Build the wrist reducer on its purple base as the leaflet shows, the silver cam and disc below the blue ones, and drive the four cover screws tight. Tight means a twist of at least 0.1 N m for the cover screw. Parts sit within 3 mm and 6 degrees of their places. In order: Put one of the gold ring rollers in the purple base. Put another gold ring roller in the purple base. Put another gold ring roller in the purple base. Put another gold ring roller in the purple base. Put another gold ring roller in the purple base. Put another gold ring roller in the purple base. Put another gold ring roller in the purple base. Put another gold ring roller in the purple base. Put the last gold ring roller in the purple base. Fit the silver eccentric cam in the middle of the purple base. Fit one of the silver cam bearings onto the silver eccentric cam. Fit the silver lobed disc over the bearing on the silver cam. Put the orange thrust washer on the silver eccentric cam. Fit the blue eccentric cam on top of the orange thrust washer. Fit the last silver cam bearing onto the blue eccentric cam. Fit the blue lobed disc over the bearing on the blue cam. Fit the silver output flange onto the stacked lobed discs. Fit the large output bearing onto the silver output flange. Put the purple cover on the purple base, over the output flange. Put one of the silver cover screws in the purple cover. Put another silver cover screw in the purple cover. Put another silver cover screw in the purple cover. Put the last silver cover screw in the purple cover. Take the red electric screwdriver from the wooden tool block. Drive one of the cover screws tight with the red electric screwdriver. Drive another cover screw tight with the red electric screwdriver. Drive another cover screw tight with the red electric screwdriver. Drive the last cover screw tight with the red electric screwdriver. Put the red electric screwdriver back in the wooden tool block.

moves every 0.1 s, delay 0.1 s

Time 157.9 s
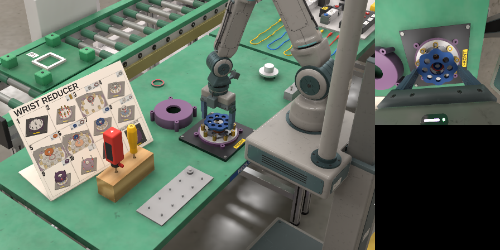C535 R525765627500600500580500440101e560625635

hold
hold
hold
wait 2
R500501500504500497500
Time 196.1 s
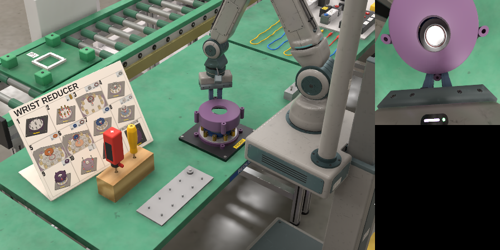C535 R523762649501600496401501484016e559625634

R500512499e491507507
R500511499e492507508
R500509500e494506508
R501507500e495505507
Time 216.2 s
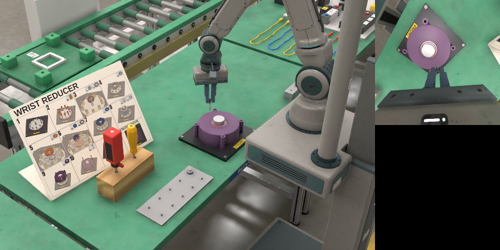C535 R516749637500600501401500484010e569619627

R475505471
R484506482
R493504493
R498502498
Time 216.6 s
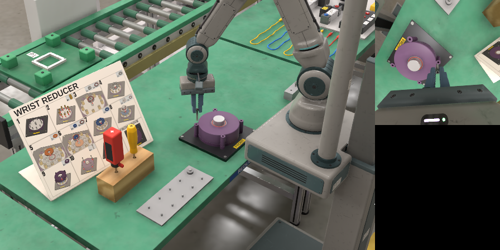C535 R507751626500600500401500484010e561622624

hold
hold
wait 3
R500503500
R500506500
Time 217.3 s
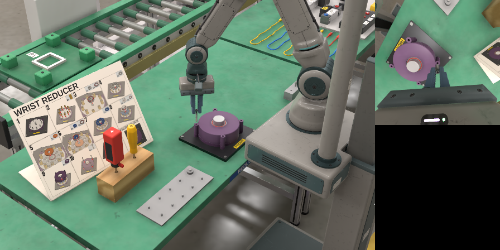C535 R507751626500600500401500484010e560623624

R500508501
R500508501
R500505500
R500502500
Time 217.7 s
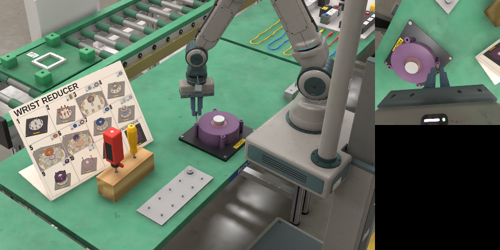C535 R507754626500600500401500484010e558624624

hold
hold
R500502500
R500505500
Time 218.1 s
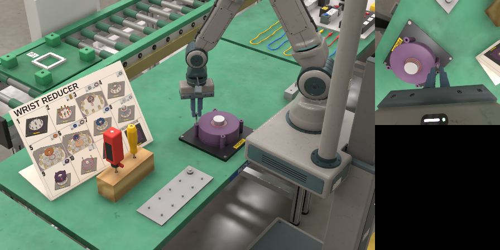C535 R507755626500600500401500484010e557624624

R500510500
R500513500
R500514500e489507505
R501514500e490507505
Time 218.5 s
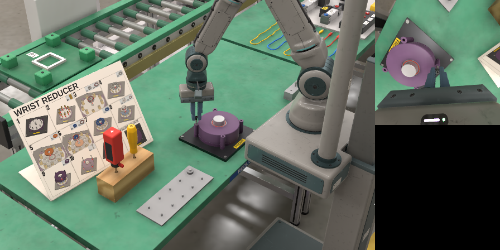C535 R507759626500600500401500484010e554626625

R501511500
R500507500
R500503500
R500502500500500500510
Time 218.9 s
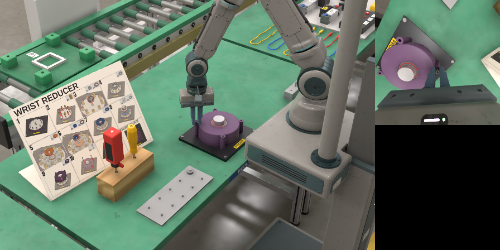C535 R507763626500600500401500484010e551628626

hold
hold
hold
R500498501
R500491501
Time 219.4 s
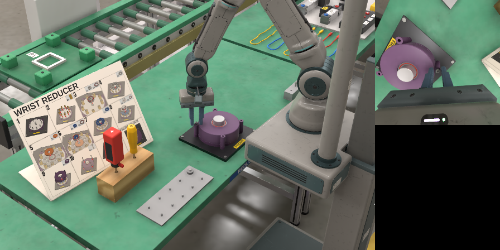C535 R507764626500600500401500484020e550629626

R503484503500500500503
R514482516
R527485531
R536489541
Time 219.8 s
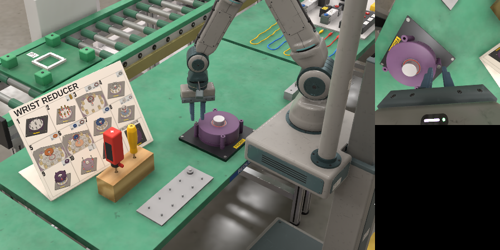C535 R509758628500600501401500484023e556625627

R540493542
R541496541
R542497541
R543498541
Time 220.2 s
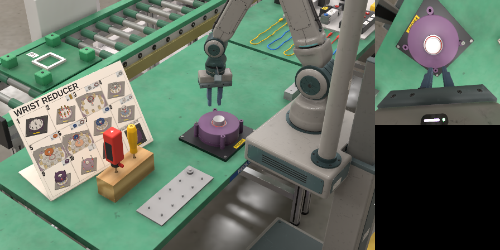C535 R525755645499600500401499484023e568621633

R544498539
R545499538
R546500537
R546501536
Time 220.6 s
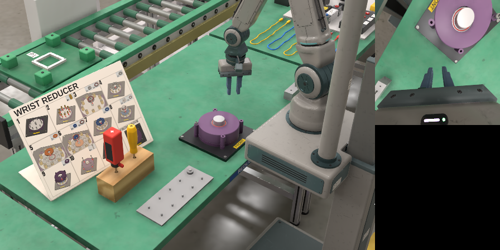C535 R543754662499600500401499484023e578619638

R547502534
R548502533
R549503532
R549503531e525503517
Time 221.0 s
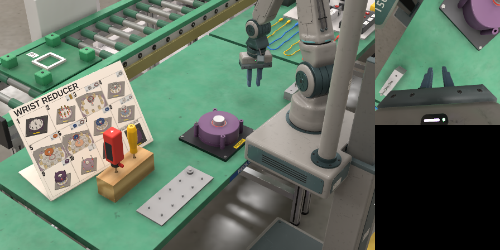C535 R562755677500600500401500484023e587619643

R550504530500500500500e526505518
R551506529
R551507528
R550508526
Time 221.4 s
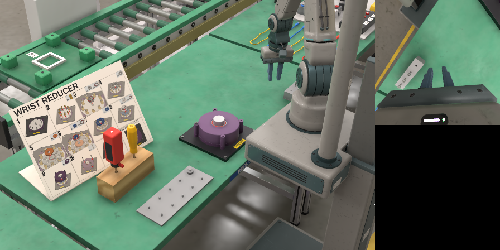C535 R583757690499600500401499484023e598621650

R547510522
R535511516
R521510510
R509506504
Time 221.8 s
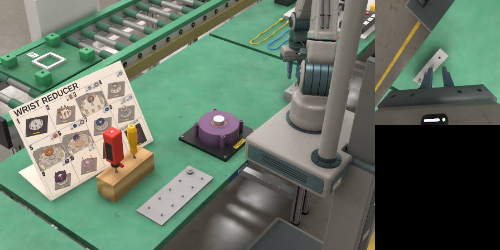C535 R602761699499600500401499484023e607625658

R503502501
hold
hold
hold
R500503500
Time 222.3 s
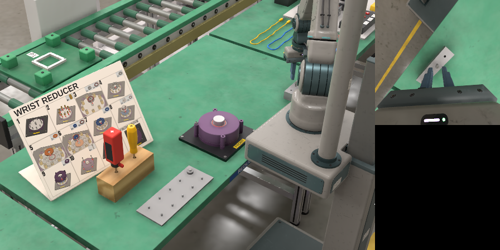C535 R604762700500600500401500484023e608626660

R501507499
R501511499
R501513499
R500512500
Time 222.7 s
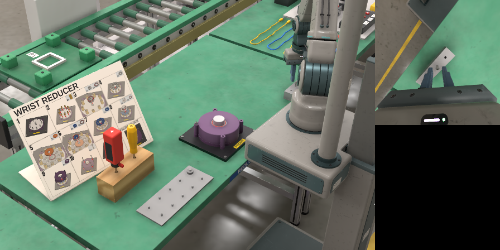C535 R604765700500600500401500484023e608627662

R500509500
R500505500
hold
R500500500
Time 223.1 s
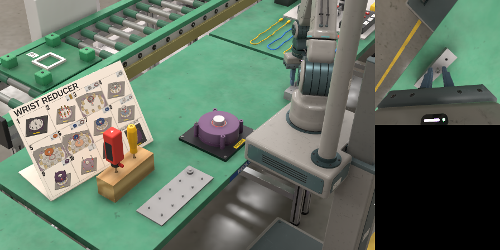C535 R604769700500600500401500484023e608630665

R500499500500500500477
hold
R500500500
hold
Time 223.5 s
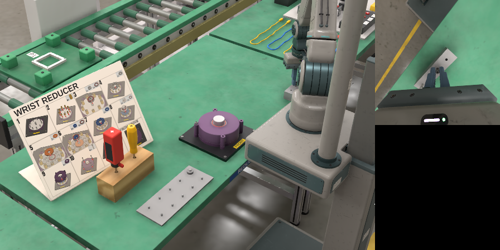C535 R604769700500600500401500484010e608630665

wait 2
R500496500
R500492500
R500484500
R500478500
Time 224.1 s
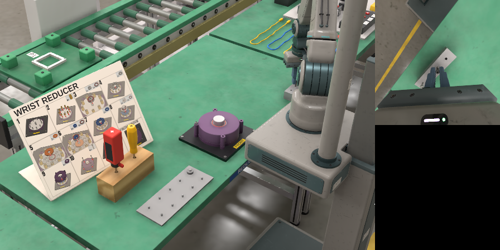C535 R604767700500600500401500484010e608629664

R500474500
R500472500
R500473500
R500475500
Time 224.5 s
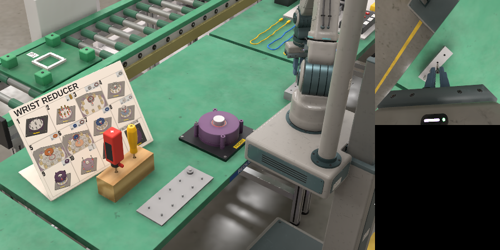C535 R604756700500600501401500484010e608623655

R500482500
R500488500
hold
hold
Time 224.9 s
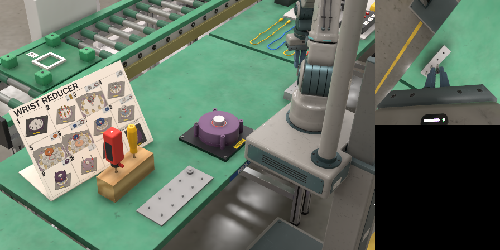C535 R604749700500600500401500484010e607620648

R500500500
hold
B500500501
B498500508
B494500522
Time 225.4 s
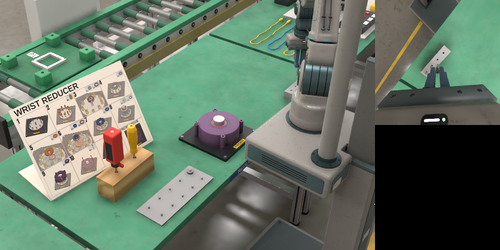C535 R604749700500600500401500484010e607620647

B489500539
B484499554
R499500500 B481499565
B479499572
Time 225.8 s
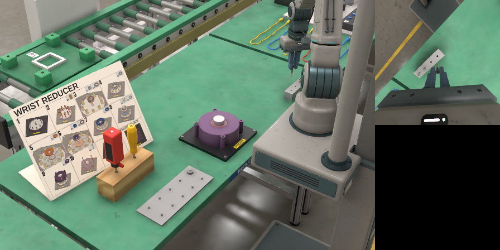C535 R597749695500600500404500473010e606620644

B479498575
B478498576
B479498572
B482499562
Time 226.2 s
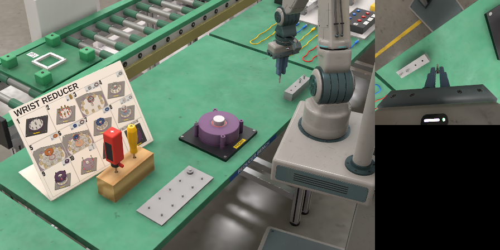C535 R584749684500600500412500453010e604620637

B486499550
B489499536
R500500500 B493500521
R501500500 B498500510
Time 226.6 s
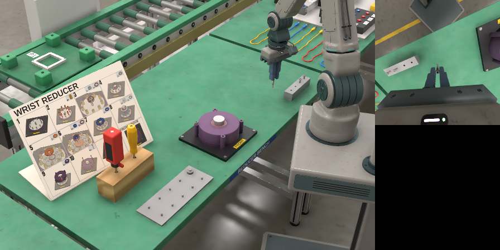C535 R578749676500600500419500441010e604620631

R501500501 B501500512
B503500527
B504500545
R499500499 B504500559
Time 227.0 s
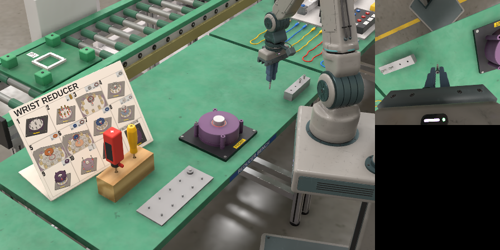C535 R574749674500600500422500437010e603620630

R498500499 B505500568
B505500574
B506500576
B506500575
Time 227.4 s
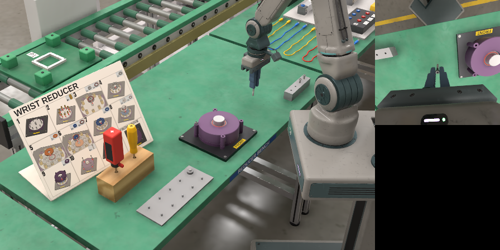C535 R556749661500600500436500423010e594620625

B505500570
B504500562
B504500550
B503500535
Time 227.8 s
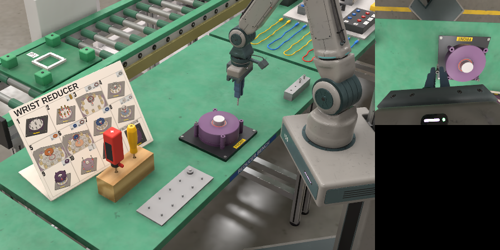C535 R543749646500600500452500412010e586620617

R500500501 B502500519
hold
hold
R500500500
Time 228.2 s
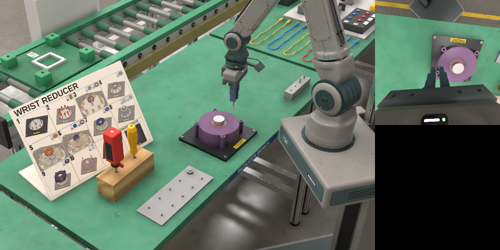C535 R539749642500600500456500410010e584620614

hold
hold
hold
R498497495
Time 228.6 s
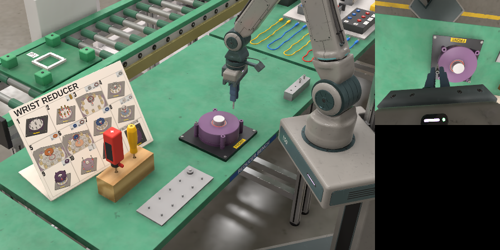C535 R540749642500600500456500410010e584620614

R496495487
R492494474
R488496463
R485499455
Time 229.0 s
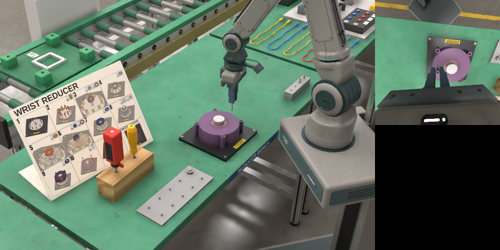C535 R537747635500600500456500410010e585619611

R484502452
R486504453
R487507458
R491509471
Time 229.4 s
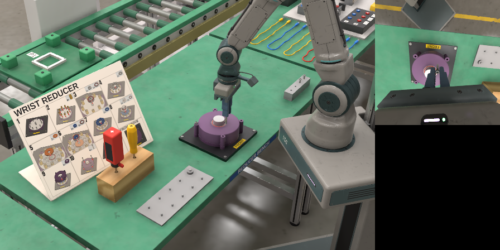C535 R531748615500600500456500410010e582618604

R495510484
R498506494
hold
R500500500
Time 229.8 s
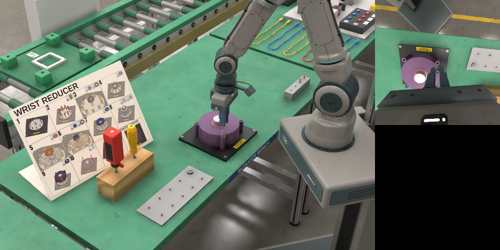C535 R529751609500600500456500410010e578619602

hold
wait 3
R500503500
R500507500
R501509500
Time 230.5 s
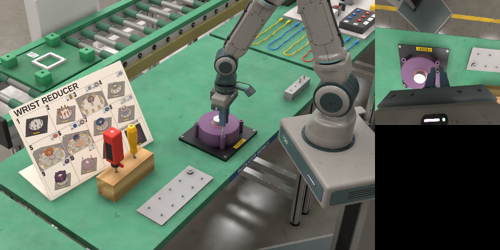C535 R529752609499600500456500410010e577619603

R500509501
R500505501
hold
hold
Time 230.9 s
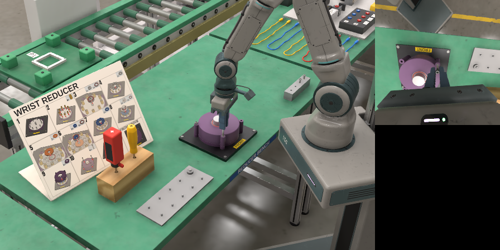C535 R529755609500600500456500410010e574621604

R500502500
R500506500
R500510500
R500513499
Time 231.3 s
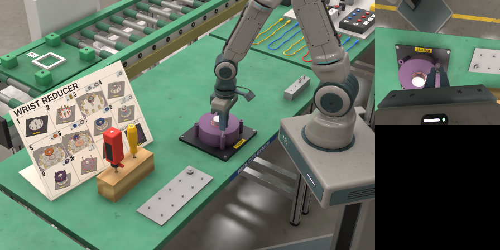C535 R529756609500600500456500410010e573621604

R500514499
R499514500
R499511501
R500507500
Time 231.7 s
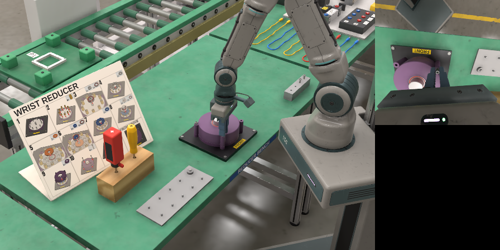C535 R529762609500600500456500410010e568624605

R500503499
R500501500500500500510
hold
R500500500
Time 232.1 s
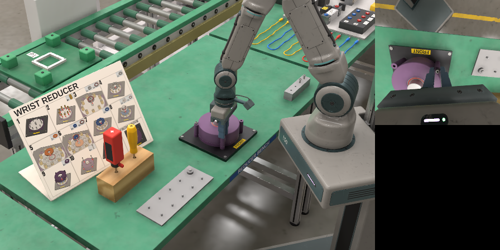C535 R529764609500600500456500410020e566625605

hold
R500499500
R500492500
R502485503500500500503
R512483514
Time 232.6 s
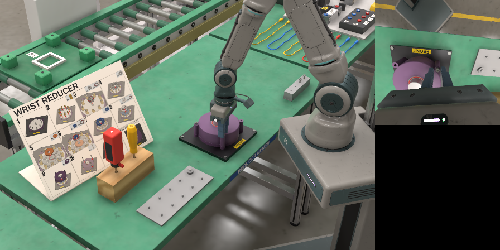C535 R529762609500600500456500410020e567625605

R523485528500501500500
R531489538500502500500
R535493541500503500500
R536496542
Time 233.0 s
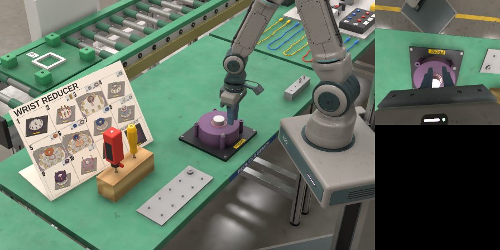C535 R539756621499600500454500411023e577620608

R536497542500502500500
R535497543500503499500
R535498543
R535499543500502500500e519501518
